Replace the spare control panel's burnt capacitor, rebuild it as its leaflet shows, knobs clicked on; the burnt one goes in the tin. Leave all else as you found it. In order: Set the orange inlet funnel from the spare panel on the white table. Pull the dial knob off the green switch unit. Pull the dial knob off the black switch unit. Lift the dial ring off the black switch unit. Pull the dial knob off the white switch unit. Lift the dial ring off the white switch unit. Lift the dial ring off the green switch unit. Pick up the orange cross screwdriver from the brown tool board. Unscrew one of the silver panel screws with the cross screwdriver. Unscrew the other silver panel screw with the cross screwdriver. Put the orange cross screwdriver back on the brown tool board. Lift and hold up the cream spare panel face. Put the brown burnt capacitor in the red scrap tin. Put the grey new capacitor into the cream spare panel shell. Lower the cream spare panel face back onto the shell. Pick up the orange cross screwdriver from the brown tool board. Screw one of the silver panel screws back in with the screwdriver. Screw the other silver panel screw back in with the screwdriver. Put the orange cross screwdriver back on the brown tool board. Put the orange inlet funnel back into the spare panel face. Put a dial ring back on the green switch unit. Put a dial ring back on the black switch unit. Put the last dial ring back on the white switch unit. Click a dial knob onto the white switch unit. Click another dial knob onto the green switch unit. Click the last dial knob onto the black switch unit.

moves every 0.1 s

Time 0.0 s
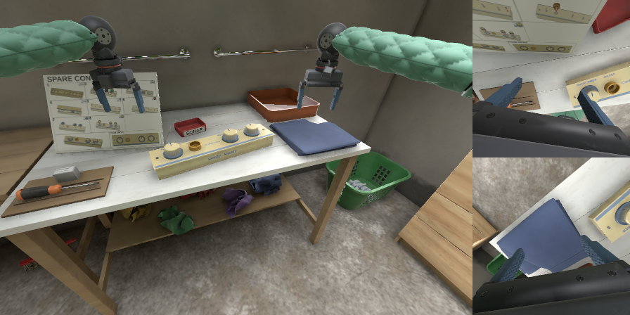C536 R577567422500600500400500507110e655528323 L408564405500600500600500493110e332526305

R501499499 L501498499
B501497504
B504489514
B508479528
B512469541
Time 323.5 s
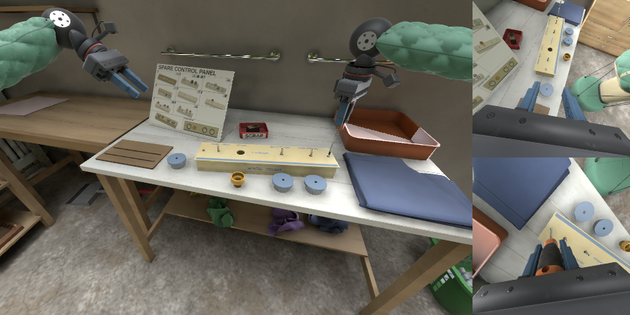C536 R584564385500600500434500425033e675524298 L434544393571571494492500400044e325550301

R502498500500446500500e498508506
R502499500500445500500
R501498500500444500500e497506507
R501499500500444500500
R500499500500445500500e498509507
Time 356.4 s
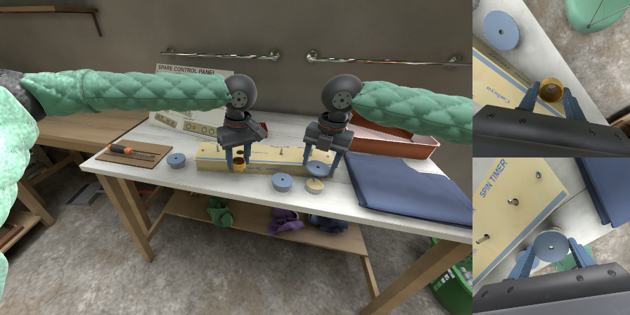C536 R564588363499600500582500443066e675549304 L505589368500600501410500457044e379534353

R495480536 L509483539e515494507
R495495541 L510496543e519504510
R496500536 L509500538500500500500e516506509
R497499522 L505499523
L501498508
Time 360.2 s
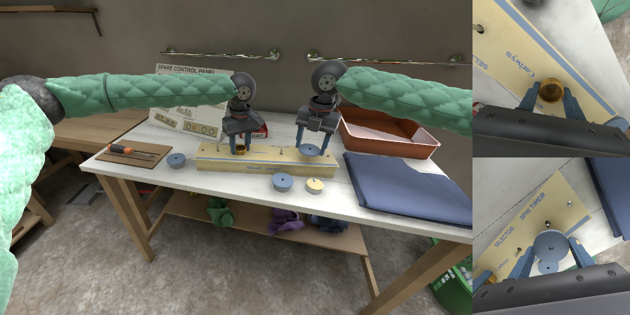C536 R562586379499600500582500443066e668547312 L506595391500600500410500457044e385537356

L498498498
hold
hold
L499499498500500500538
hold
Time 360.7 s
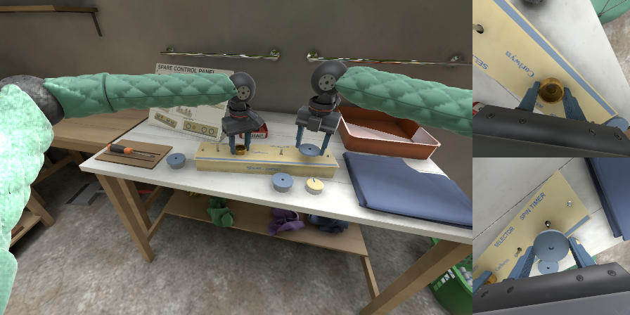C536 R562586379499600500582500443066e668547312 L506595391500600500410500457051e385537356

hold
hold
R500499501 L499496500
R507499510 L497481500
R514500519501500499500e498501502 L491468499e496487496
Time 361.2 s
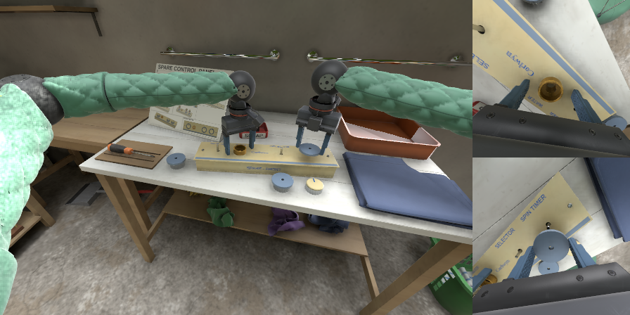C536 R563586381500600499582500443066e668548312 L506592391500600500410500457082e385536355

R513503517 L471471498e478489487
R507506510 L450483497e462499479
R501509504 L437493498e452508473
R499512501 L434497498e452509470
R500515499 L435499498e454510468
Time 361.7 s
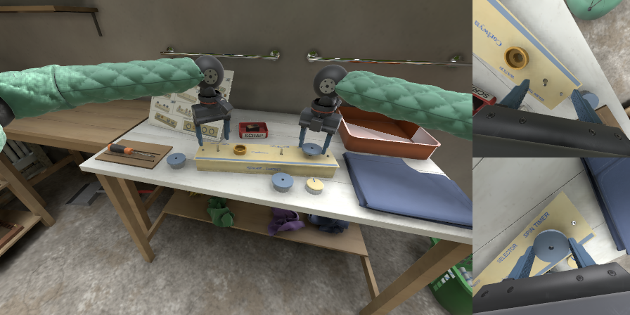C536 R567590386500600500582500443066e669549312 L480585390501600500410501457082e363534342

R500516499 L438499498e459509468
R500511499 L437500498e460510466
L442503497e465512468
L458513498e475514477
L477521499e489512490
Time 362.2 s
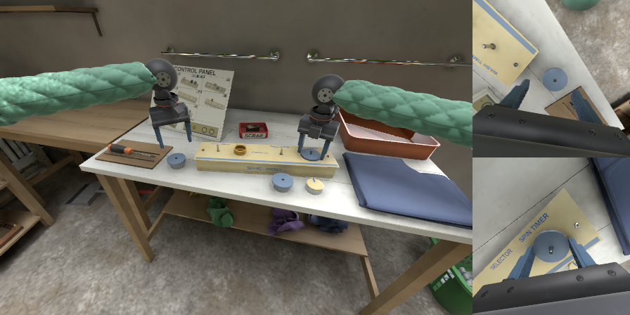C536 R568595386500600500582500443066e669551312 L450587390501600500410501457082e343539324

L492515499e498508499
L499505499
hold
hold
hold
hold
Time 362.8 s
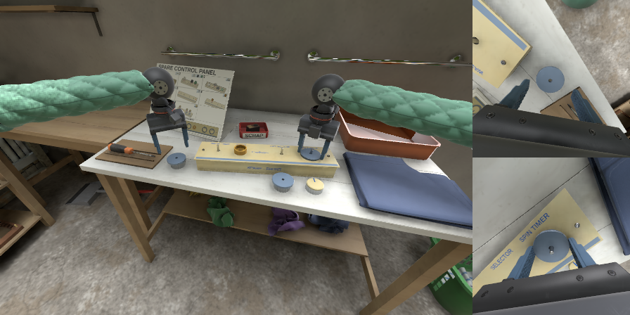C536 R568595386500600500582500443066e669551312 L448591390500600500410500457082e341541322

R501499499
L502499499
hold
R501499499
L500498499
hold
